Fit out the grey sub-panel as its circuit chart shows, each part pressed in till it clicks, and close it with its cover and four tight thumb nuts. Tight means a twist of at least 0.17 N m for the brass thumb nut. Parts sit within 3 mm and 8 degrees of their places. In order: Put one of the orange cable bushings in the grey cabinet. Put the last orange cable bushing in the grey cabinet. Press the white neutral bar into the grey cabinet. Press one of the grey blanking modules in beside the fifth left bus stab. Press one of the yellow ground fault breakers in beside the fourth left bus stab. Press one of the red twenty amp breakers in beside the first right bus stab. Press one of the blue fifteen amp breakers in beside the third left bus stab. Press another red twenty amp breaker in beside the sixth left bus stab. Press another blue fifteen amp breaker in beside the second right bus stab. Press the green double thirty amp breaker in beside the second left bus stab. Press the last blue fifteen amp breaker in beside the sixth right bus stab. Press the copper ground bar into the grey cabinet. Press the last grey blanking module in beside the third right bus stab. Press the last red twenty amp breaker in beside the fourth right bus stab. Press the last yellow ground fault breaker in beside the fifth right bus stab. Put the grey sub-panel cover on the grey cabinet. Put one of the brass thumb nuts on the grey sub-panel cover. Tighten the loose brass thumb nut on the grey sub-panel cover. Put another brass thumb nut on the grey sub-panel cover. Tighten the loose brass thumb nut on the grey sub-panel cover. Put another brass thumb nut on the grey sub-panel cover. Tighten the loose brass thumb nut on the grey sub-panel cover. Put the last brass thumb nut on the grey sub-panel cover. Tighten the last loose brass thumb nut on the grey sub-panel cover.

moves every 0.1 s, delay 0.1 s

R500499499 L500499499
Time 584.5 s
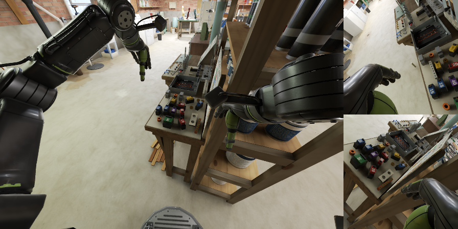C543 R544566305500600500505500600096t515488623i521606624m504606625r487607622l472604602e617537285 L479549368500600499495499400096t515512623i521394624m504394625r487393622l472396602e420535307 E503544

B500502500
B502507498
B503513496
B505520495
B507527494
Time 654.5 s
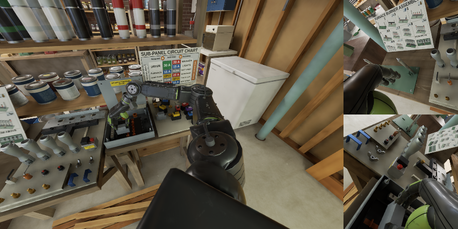C540 R440609356498600500405498469034t515523624i523572625m506572625r490542556l478542551e538564356 L370550265501600500588499452096t515512623i521394624m504394625r487393622l472396602e398537184 E439540

R501505499
R500505499
R500505499
R500504498
R501504499
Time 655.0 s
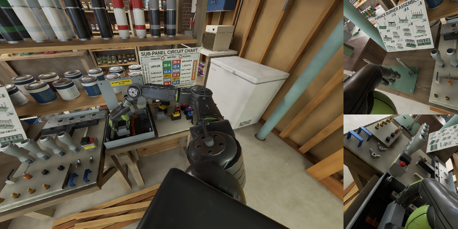C540 R440612356498600500405498469034t515523624i523572625m506572625r490542556l478542551e538565356 L370550265501600500588499452096t515512623i521394624m504394625r487393622l472396602e398537184 E439540

R501505499
hold
hold
R500502499t501516496i499492498m500492497
R501500499t500500501i500499500m500499500
R501500499t500498500i500502500m500502500
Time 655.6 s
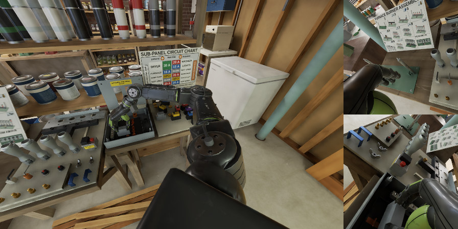C540 R440612356498600500405498469035t515522624i523572625m506572625r490542556l478542551e537565356 L369550265501600500588499452096t515512623i521394624m504394625r487393622l472396602e398537185 E439540

Rt500497500i500504500m500504500
Rt500497499i500504500m500504500
hold
Rt500498500i500501500m500499500r500498503l500500502
R500496499t500498500i500501500m500501500r500498506l501498505
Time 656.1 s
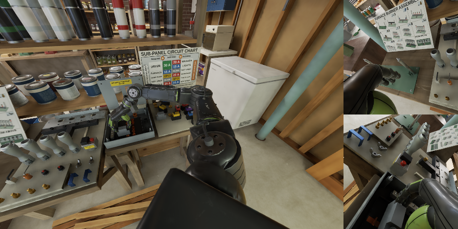C540 R440612356498600500405498469044t515518624i523577625m506577625r490542556l478542551e538565356 L370550265501600500588499452096t515512623i521394624m504394625r487393622l472396602e398537184 E439540

R500485499r500499505l501497504
R503473500r500500503l501498504
R520471506500501500500r500500502l500500503
R538475514500502500500r500500502
R550486520500502500500r500500502l500500502
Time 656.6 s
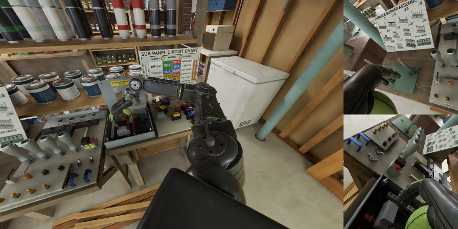C540 R446602359498600500405498470046t515516624i523577625m506578625r490540563l478540557e541562356 L370551265501600500588499452096t515512623i521394624m504394625r487393622l472396602e399537184 E439540

R555495522500502499500r500500502
R557500523500502499500r500500502
R556502523r500500502l501500501
R555502523500502500500
R556502523e531484482
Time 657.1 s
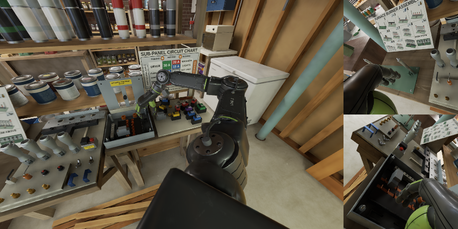C540 R479601373499600500403499474046t515516624i523577625m506578625r490540566l479539560e568549347 L369550265501600500588499452096t515512623i521394624m504394625r487393622l472396602e398537184 E439540

R556501524500502499500
R555501523500502499500
R553502522500502499500
R549501520500502500500
R537501515
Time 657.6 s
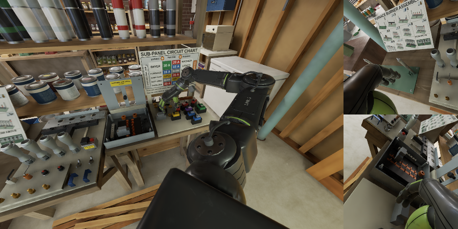C540 R506603385500600500402500478046t515516624i523577625m506578625r490540566l479539560e578544339 L369551265501600500588499452096t515512623i521394624m504394625r487393622l472396602e398537184 E439540

R523500509500501499500
R511499504500501499500
R503499500
hold
hold
R499508500500496500500
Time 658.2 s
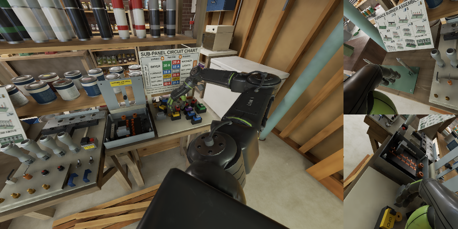C540 R515604389500600500402500479046t515516624i523577625m506578625r490540566l479539560e581543337 L369551265501600500588499452096t515512623i521394624m504394625r487393622l472396602e398537184 E439540

R498518501500492500500
R498523501500494500500
R499522501t500505501i500494500m500494500
R500512499t500511501i500488500m500488500
R500503498t500508500i500492500m500492500
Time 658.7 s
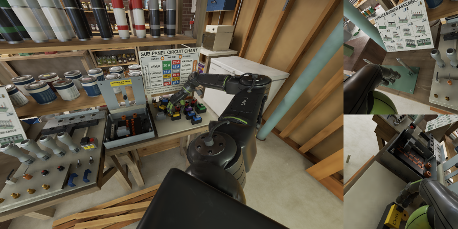C540 R514614390500600499404500472041t515519624i523574626m506574625r490540566l479539560e577546340 L369551265501600500588499452096t515512623i521394624m504394625r487393622l472396602e398537184 E439540

Rt501509498i500497499m500497499r500500499l500500499
Rt502522494i499492497m500493496r500500497l500500497
Rt504533489i498486496m500487494
Ri498485496r500500497l501500497
R500498499t503532490i498483496m499484495r500500497
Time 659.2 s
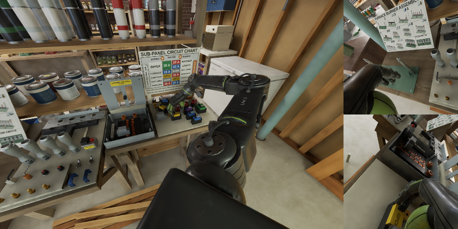C540 R514614390500600500404500472034t515522624i524572625m507572625r490540564l479539557e577546341 L369551265501600500588499452096t515512623i521394624m504394625r487393622l472396602e398537184 E439540

Rl501501498
Rt503532489r500500497l500500498
hold
R500497499r500501497l500500498
R500488499
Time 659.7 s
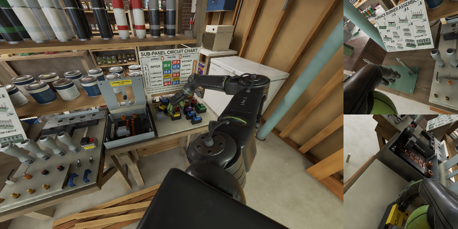C540 R514614390500600499404500472034t515522624i523571625m506571625r490540559l479540554e577546341 L369551265501600500588499452096t515512623i521394624m504394625r487393622l472396602e398537184 E439540

R501477498
R501464498r500501498l500501498
R498456497
R484458492
R466467486500499499500r500501499l500501499
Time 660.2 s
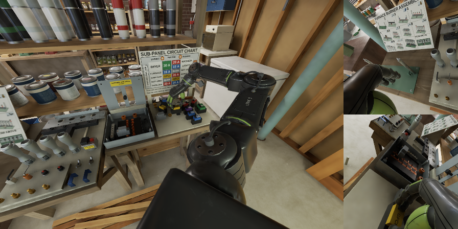C540 R513598389500600500404500472034t515523624i523571625m506571625r490542556l478541551e579545339 L369551264501600500588499452096t515512623i521394624m504394625r487393622l472396602e398537184 E439540

R451480482
R442491480
R440497479
R440499479
R440499479
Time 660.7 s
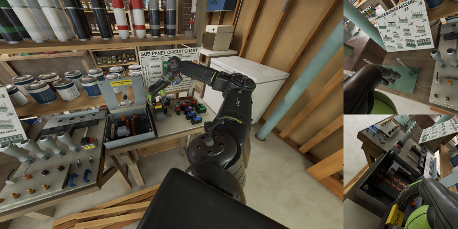C540 R480591379501600500404501471034t515523624i523571625m506571625r490542556l478542551e565551349 L369551265501600500588499452096t515512623i521394624m504394625r487393622l472396602e398537184 E439540

R440498479
R440498479
R440499479
R443504480500500500500e451510509
R449509482e456508505
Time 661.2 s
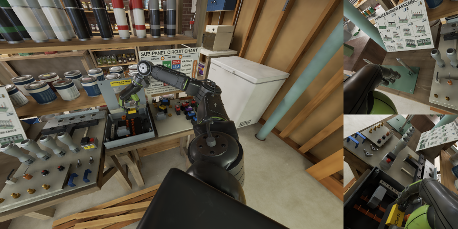C540 R450592369500600500404500471034t515523624i523572625m506571625r490542556l478542551e544559356 L369551265501600500588499452096t515512623i521394624m504394625r487393622l472396602e398537184 E439540

R468513488500500501500
R487516494
R498510498
R501502499
Rt502532489r499501500
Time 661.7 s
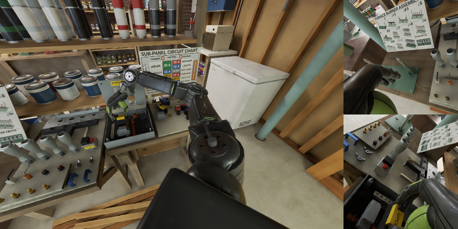C540 R438598365500600499404500471034t515523624i523572625m506571625r490542556l478542551e532563357 L370550265501600500588499452096t515512623i521394624m504394625r487393622l472396602e398537184 E439540

hold
R500498498
R499497494501498501500
R498495491502497501500
R499496493
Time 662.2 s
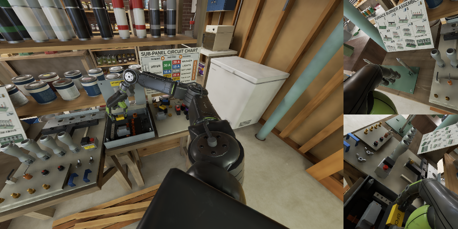C540 R437598363499600501405499469034t514523624i523571625m506572625r490543556l478542551e532563357 L370551265501600500588499452096t515512623i521394624m504394625r487393622l472396602e398537184 E439540

hold
hold
hold
R501503499
R501507499499501500500
R501511499
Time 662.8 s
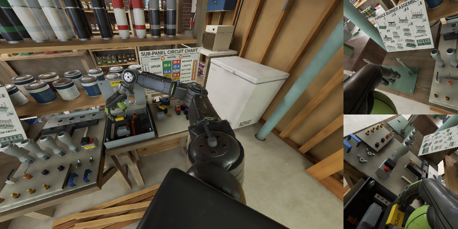C540 R437598363499600501405499468034t514523624i523571625m506572625r490543556l478542551e532563357 L370551265501600500588499452096t515512623i521394624m504394625r487393622l472396602e398537184 E439540

R501513498
R501514498
R501512498
R502510498
R502508497
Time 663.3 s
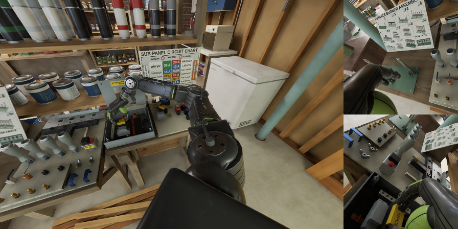C540 R438606362499600500405499469034t514523624i523571625m506572625r490543556l478542551e533565356 L370551265501600500588499452096t515512623i521394624m504394625r487393622l472396602e398537184 E439540

R501506497
R500506498500501500500
R500505499
R500505499
R501504499
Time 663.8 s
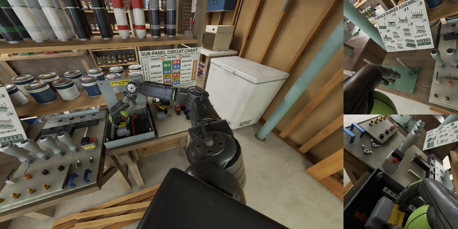C540 R438610362499600500405499470034t514523624i523571625m506572625r490543556l478542551e534566356 L370551265501600500588499452096t515512623i521394624m504394625r487393622l472396602e398537184 E439540

R501504499
R501504499
R500505499
hold
hold
